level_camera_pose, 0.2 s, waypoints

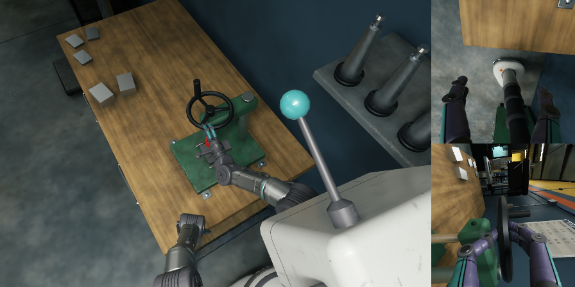R -25 787 508, -41 0 91, 0 -100 0, 9, tips 0 -10 94, 8 11 97, -8 11 96. L -58 976 210, 0 100 0, 86 0 52, 83, tips 0 50 96, 8 -49 97, -8 -49 97. Camera 1110, 1 87 50, 100 -1 0
R494697377459500591500400500009t500500500i500500500m500500500 L486744302500600500586500552083t500500500i500500500m500500500

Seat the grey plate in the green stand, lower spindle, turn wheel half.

R491697377459500591500400500000t500531471i500469478m500470480 L485744303500600500586500552083
